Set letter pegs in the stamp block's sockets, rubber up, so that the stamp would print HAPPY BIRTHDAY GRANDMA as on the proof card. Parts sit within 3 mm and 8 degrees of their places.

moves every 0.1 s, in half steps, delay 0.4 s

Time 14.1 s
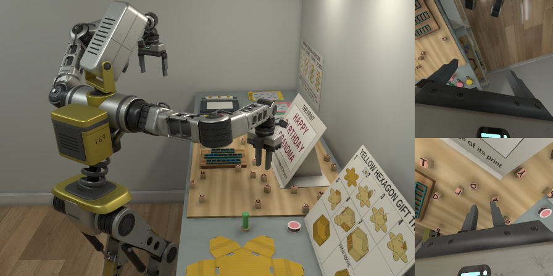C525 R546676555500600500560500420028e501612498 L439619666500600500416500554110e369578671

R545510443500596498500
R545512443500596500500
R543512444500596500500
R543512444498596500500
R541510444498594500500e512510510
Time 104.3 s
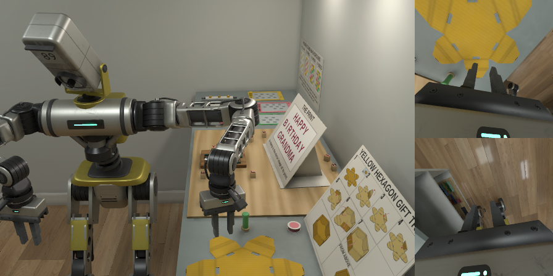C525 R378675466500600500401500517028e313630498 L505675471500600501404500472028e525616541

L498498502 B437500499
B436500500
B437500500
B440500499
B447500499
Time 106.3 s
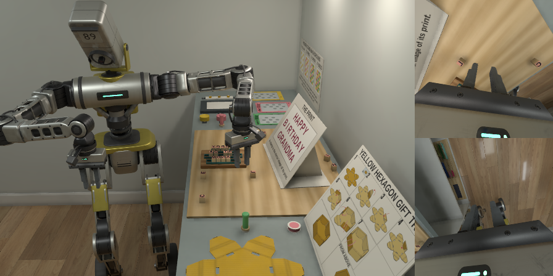C525 R407674530500600500400500492028e337630545 L529674567500600500413500450028e531616639

R496500501 L497500496
hold
hold
R502500500
hold
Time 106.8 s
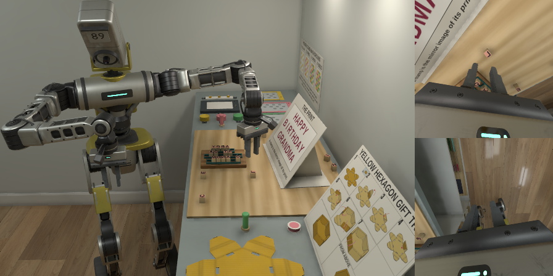C525 R417674532500600500401500483028e346630540 L536674579500600500418500442028e531616651

hold
hold
L492498520494500501500
L483496544486500503500
L473492575477500505500
L465490597469502507500
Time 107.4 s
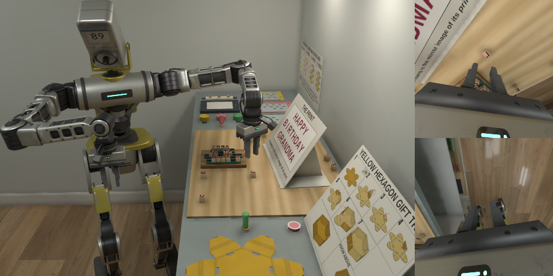C525 R417674532500600500401500483028e345630540 L535674579500600500418500442028e531616651

L468488611464504505500e433594659
L478488617464504505500e406568657
L496488626464506505500e379548652
L516484634462508506500e364554623
L542484632460510506500e380558578
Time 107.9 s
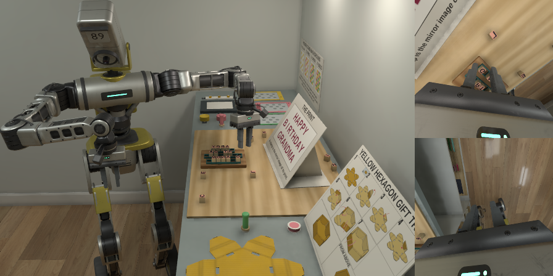C525 R417674532500600500401500483028e346630540 L528672600496597477418483445028e523634683

L572486618460512506500e423552535
L594488597460512506500e478534501
L606488576464514505500e523512481
L608488557466514503500e552498467
L598490539472512502500e564482462
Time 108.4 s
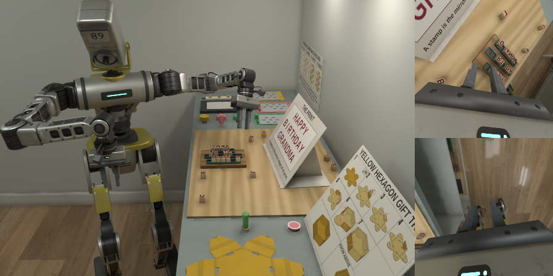C525 R417674532500600500401500483028e345630540 L536668634489582445416462461028e493649710

L589492524476512501500e567462461
L584492519478512501500
L572492513482508500500
L557494508488506501500
L533498503494504499500
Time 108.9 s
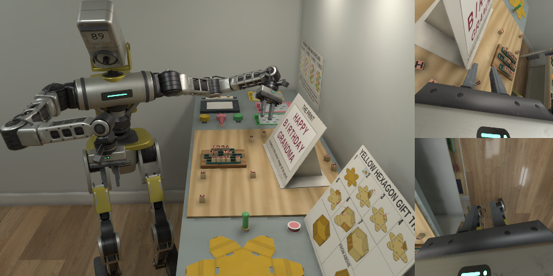C525 R417674532500600500401500483028e345630540 L562665648478562425414451485028e505647702

L514502499498502498500
hold
hold
hold
hold
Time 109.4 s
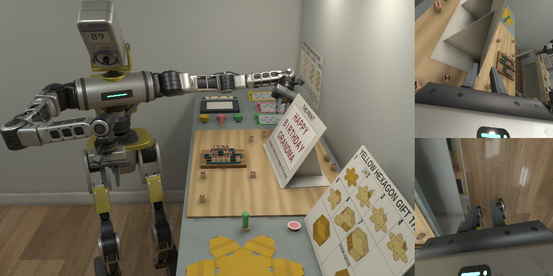C525 R417674532500600500401500483028e346630540 L574664651474553419414450495028e517640691

hold
L495510485
L490520471
L488526462
L487528456
L488526462
L490518471
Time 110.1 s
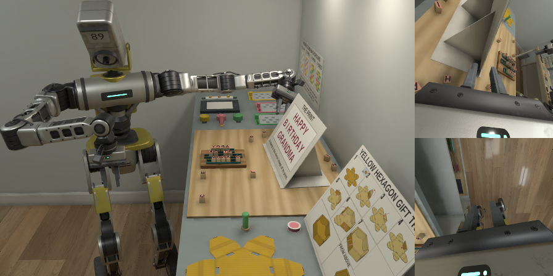C525 R417674532500600500401500483028e346630540 L573666649474554420413450495028e516642692

L495510485
hold
hold
L500500500500500500472
hold
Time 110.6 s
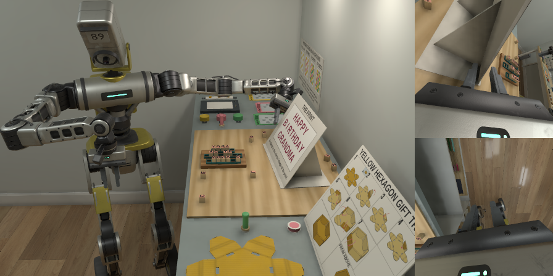C525 R417674532500600500401500483028e346630540 L570672639474553420414450495028e513646693

hold
hold
L500498498
L498498490
L494498481500502500500e499508496
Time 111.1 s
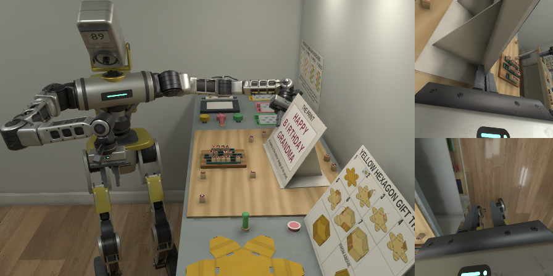C525 R417674532500600500401500483028e346630540 L570672639474553420414450495002e513646693

L487500460e501512494
L484500442498504500500e499508494
L481500430e504506491
L478498423498504500500e508506488
L477498419498504500500e509504486
L477498421498506500500e514500481
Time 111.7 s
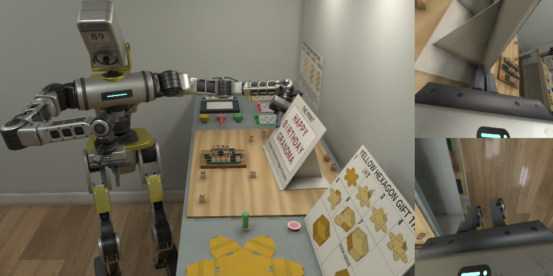C525 R417674532500600500401500483028e346629540 L569672632473554420414450495002e513647693

L478498427
L482498436498504498500
L486498454
L492498471498502500528
L498498488
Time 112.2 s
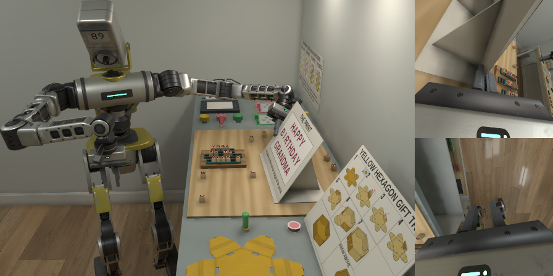C525 R417674532500600500401500483028e346630540 L563673612470554421414450499002e516647689

hold
hold
L500500502
L504492511
L509484523
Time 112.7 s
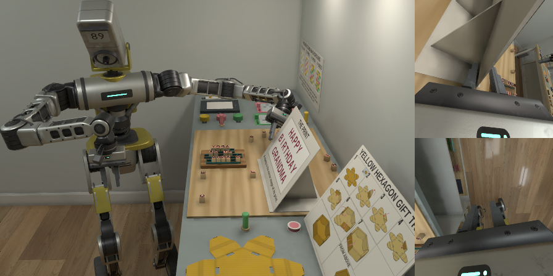C525 R417674532500600500401500483028e346630540 L560672603468553422414450501030e518646686

L514476538
L518470547
L517474541
L512480528
L505488513
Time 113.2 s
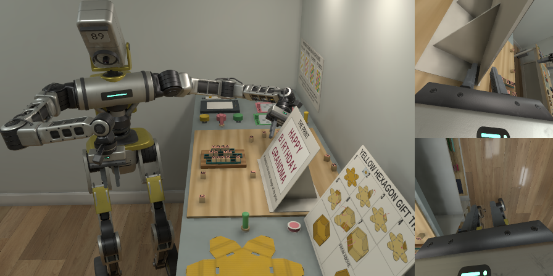C525 R417674532500600500401500483028e346630540 L562670606469553421414450501030e518646687

L501496504
hold
hold
L509504512506484499497e486514513
L518510529516464499497e470518533
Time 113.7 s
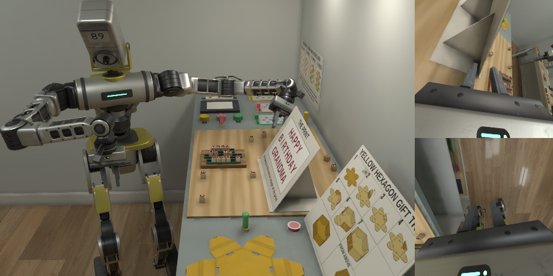C525 R417674532500600500401500483028e346630540 L565664614469553421413450501030e518644688

L533518552527436502500e454512555
L547522570538412506500e446496564
L554524583543400511500e458478554
L555524585543398518500e479458535
L557526584540400524500e503448514
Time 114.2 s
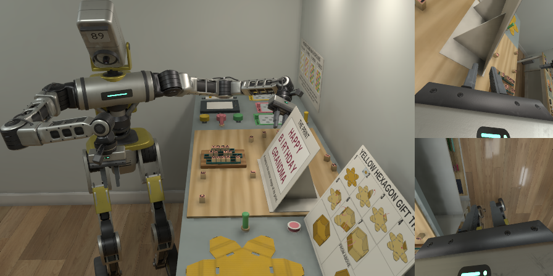C525 R417674532500600500401500483028e346630540 L569667620489562423417451472027e512647695

L557526584539402531500e526448488
L557528586535404538500e546454464
L555528585529408539500e556462445
L546526572520420537500
L537524560513434534500
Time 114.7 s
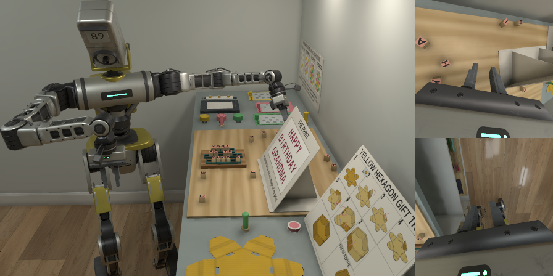C525 R417674532500600500401500483028e346630540 L584673643530589466487468406027e509636702

L532526553509444531500
L527532541505456525500
L521534532504468520500
L512522518502482510500
L504510507
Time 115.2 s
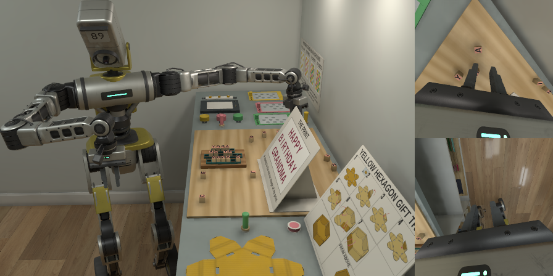C525 R417674532500600500401500483028e345629540 L596680662509600498558493419027e522628685

L500504502
L500502502500500500500
hold
L500500500
hold
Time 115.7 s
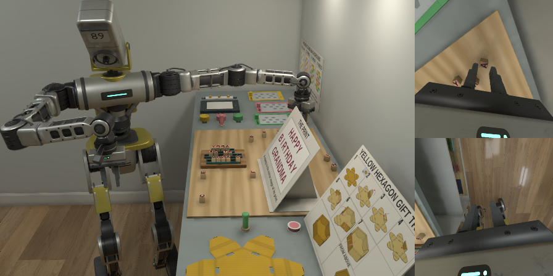C525 R417674532500600500401500483028e345629540 L598686666500600500570500429027e527627675

hold
L500514500
L500526500500498500500
L502530500
L500526500
L500516500
L500506502500500500489
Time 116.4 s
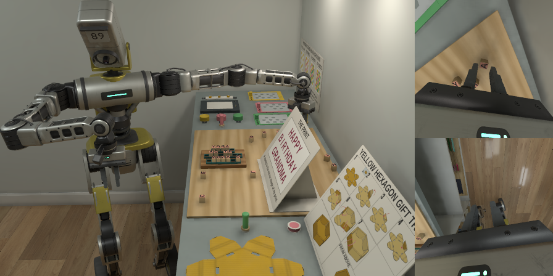C525 R417674532500600500401500483028e346629540 L598688666500600500570500429027e527627675

L500502500
L500498500
L500484500
L495466497500500500495
L479448486500504500500
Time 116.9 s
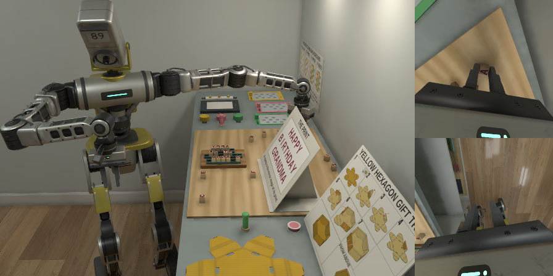C525 R417674532500600500401500483028e346629540 L599692666500600500571500429019e528627673

L462442473500510500500
L441458461500514500500e468516562
L422482451500516500500
L410496441498520502500
L398500434498524502500e470510543
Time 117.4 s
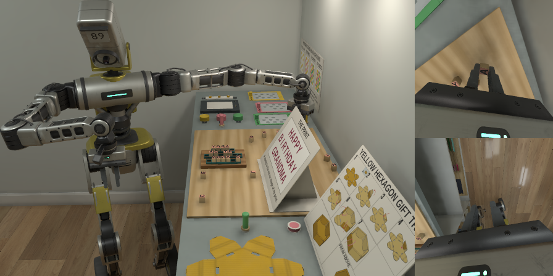C525 R417674532500600500401500483028e346629540 L596684664500600500569500428019e524627681

L391502427500524502500e476512532
L388502425500524502500e482508522
L389504427498524502500e487504515
L387504428499524504500e495504505
L386502426499526504500e505498495
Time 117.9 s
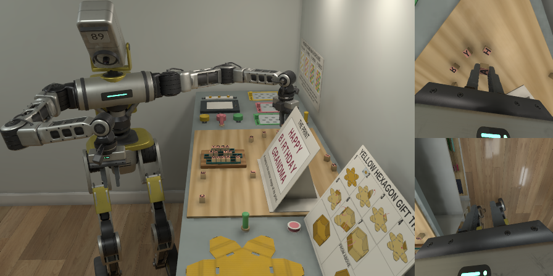C525 R417674532500600500401500483028e346630540 L573680649501600500555500417019e516631695

L386502426501526504500e515500483
L389504427500524502500
L388502425498524502500
L386504426499526504500
L386502426501526504500
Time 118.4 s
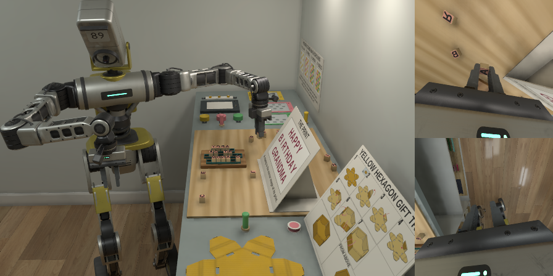C525 R417675532500600500401500483028e346630540 L543680630501600500535500406019e515631695

L389502429500524502500
L391502431500524502500
L408502442501520504500
L436504458500514502500
L464506475498508502500
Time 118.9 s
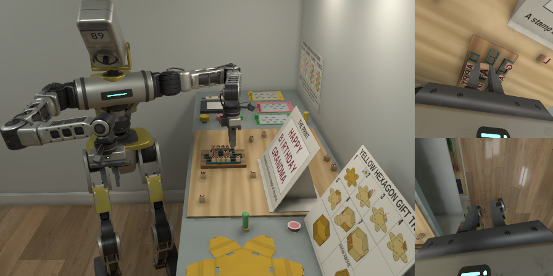C525 R417674532500600500401500483028e346629540 L514680610501600500513500401019e526627679

L486506491
L498506498
hold
L500500500
hold
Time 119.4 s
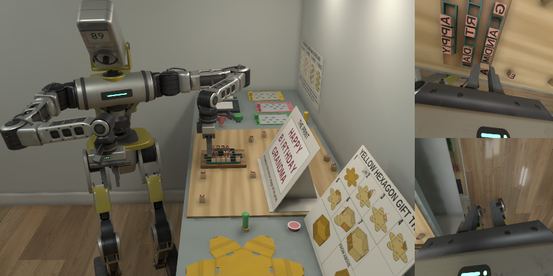C525 R417674532500600500401500483028e346629540 L496681599500600500499500400019e531624662

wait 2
L500518500500502500500
L500532500
L500530500500498500500
L500520500500494500500
L500514500
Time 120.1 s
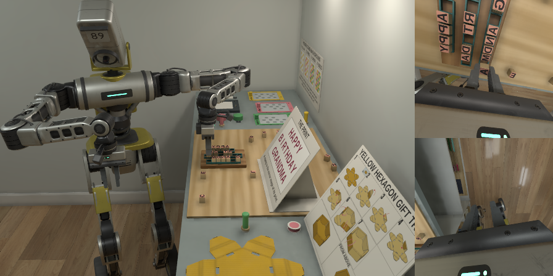C525 R417674532500600500401500483028e346629540 L496681599500600500499500400019e531624662

L500512500500502500500
hold
hold
hold
L500500500500500500510
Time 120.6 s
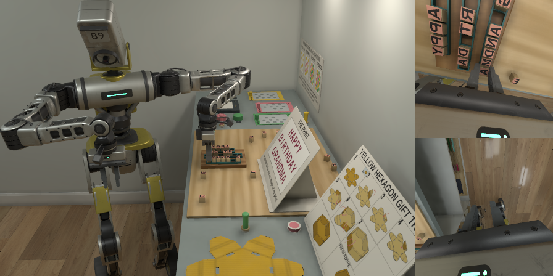C525 R417674532500600500401500483028e345629540 L496688599500600500501500400019e531625661

L500500500500500500509
hold
hold
L500492500
L502476502
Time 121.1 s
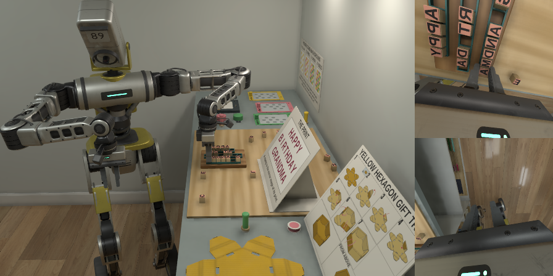C525 R417674532500600500401500483028e345629540 L496688599500600500500500400028e531625661

L517470511500498500500
L543476528500496500500
L573486548500492500500e473512587
L601494564500490500500e461520606
L614498576502490500500e454522600
L618500577502490500500e453522588
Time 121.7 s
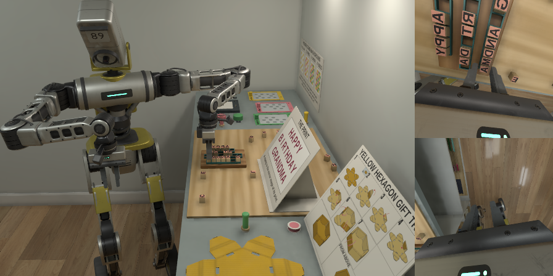C525 R417674532500600500401500483028e345629540 L498684600500600500500500400028e529625667

L618502577500488500500
L621502579500488498500
L621500579502488498500e474504534
L620500577502488498500e485508517
L620500577502490498500e495506505
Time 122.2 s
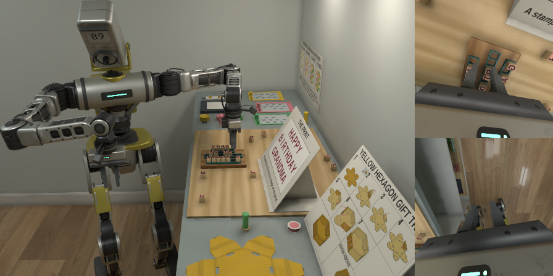C525 R417674532500600500401500483028e345629540 L527682619499600500510500400028e518630692

L621500579502490498500e507498492
L620500577502488498500e515494483
L618500573500488498500e524492470
L601504561500492498500e526492466
L572514542502494498500
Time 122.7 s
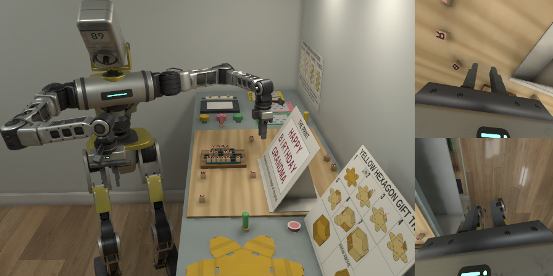C525 R417674532500600500401500483028e345629540 L559683640499600500520500402028e514631696

L541516522
L518512506
hold
L502502498
hold
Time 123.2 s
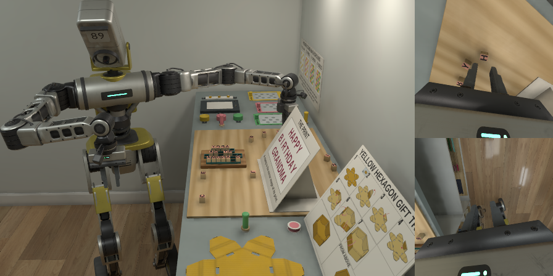C525 R417674532500600500401500483028e345629540 L584684657499600500529500404028e520630689

hold
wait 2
L500514500
L502526500
L500530500
L500526500
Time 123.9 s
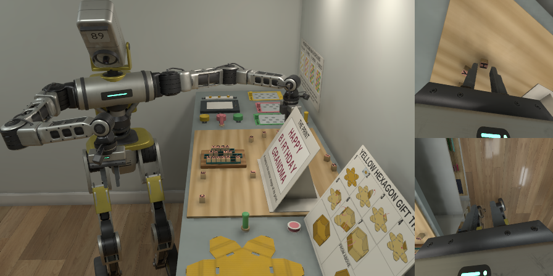C525 R417674532500600500401500483028e346629540 L585686657500600500528500404028e520629689

L500516500
L500508500500500500488
hold
hold
L500500500500500500495
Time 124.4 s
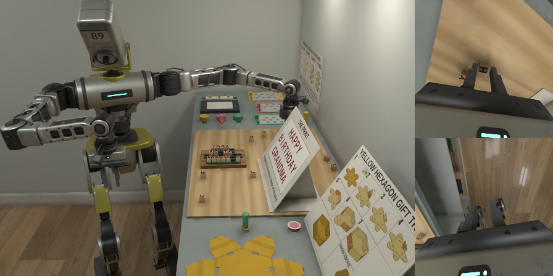C525 R417674532500600500401500483028e346629540 L585692657500600500528500404028e520630688

L500498500
L500482500
L498464498
L480448490500502502500
L459442478500506502500e484508522
L431458463500508500500
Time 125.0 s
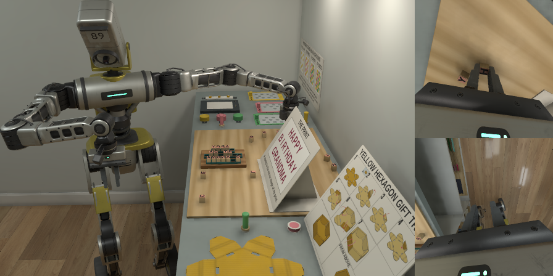C525 R417674532500600500401500483028e346629540 L585691657500600500528500404019e520629688

L410482451500512500500
L396496444500514502500
L394502443498514502500e479506525
L393502441498514502500e485512515
L392502441498512502500e491510508
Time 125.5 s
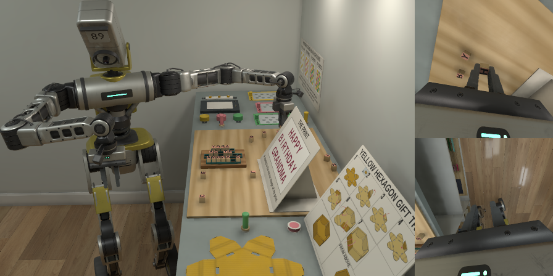C525 R417674532500600500401500483028e346630540 L571680649501600500522500403019e515630695

L392502441500512502500
L392502443500514502500
L396500442498514502500e515500483
L401502447498512502500
L424504459500510502500
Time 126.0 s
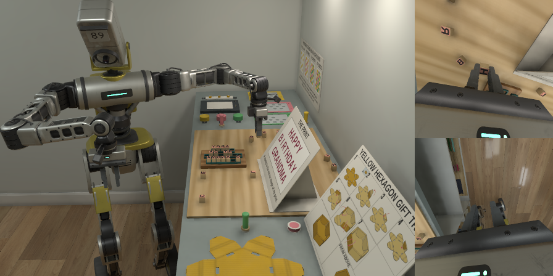C525 R417674532500600500401500483028e346629540 L542680634501600500510500401019e512632699

L450504474500506502500
L477506487
L492506493
L500504498
L500502500500502500500
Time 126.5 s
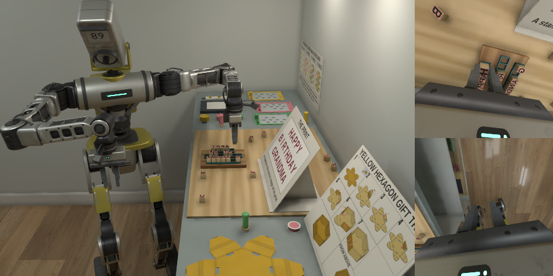C525 R417674532500600500401500483028e346629540 L520680622500600500501500400019e517630694

hold
hold
hold
L502518502500502500500
L502532502500504500500
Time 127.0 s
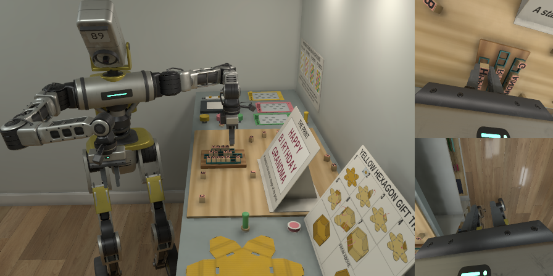C525 R417674532500600500401500483028e346629540 L519681621500600500499500400019e517630693

L500530500500500500500
L500520500500494500500
L500514500500496500500
L500510500500502500500
L500506500
hold
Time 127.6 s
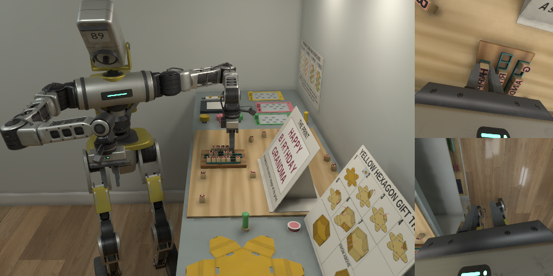C525 R417674532500600500401500483028e345629540 L520686621500600500499500400019e517629693

hold
hold
L500500500500500500510
L500500500500500500509
hold
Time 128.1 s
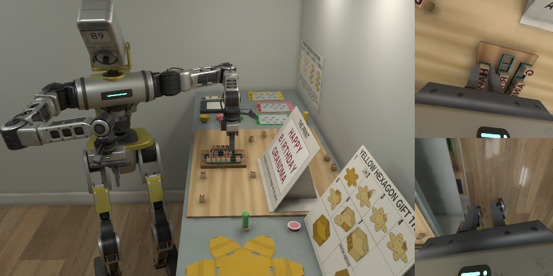C525 R417674532500600500401500483028e345629540 L520688621500600500499500400019e517629693

hold
L500490500500500500496e498508502
L502474500
L520466506499506496500
L548466512499512488500
L581476518498520482500
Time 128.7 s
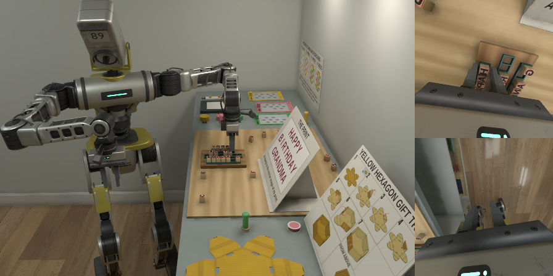C525 R417674532500600500401500483028e346629540 L520688622500600500499500400024e517630693

L610490520497528476500e485508517
L628498516496532470500e488508513
L633500509493532469500e493502508
L633500501491532469500e497500505
L635500490489532470500e507500492
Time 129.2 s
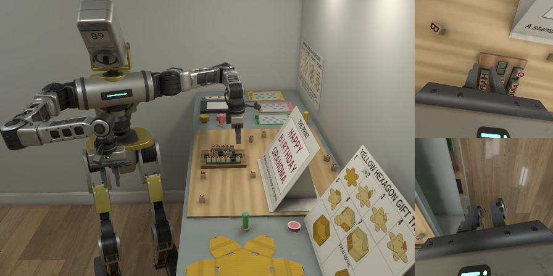C525 R417674532500600500401500483028e346629540 L533681624510600498488500401024e514631697

L632500478488534470500e513504483
L630500467486534472500e521502473
L628500457484534473500e529498461
L624502447482532473500e534498450
L618500438480532474500
